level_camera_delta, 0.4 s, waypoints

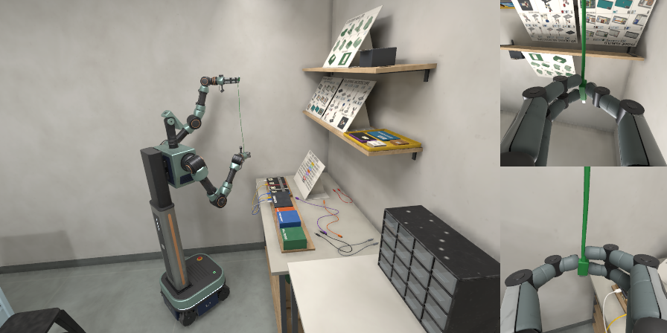R -97 646 1993, 18 15 97, 98 -3 -17, 5, tips 0 -13 129, 12 8 130, -12 11 130. L -100 76 1980, 99 3 -15, 15 0 99, 3, tips 0 10 145, 12 -10 146, -12 -10 147. Base. Camera 1800, -3 35 93, 100 8 0

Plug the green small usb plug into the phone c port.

R499524511483489488495t500511494i500492496m500490495 L498556527497504508497t500487494i500510496m500513494 B500500500
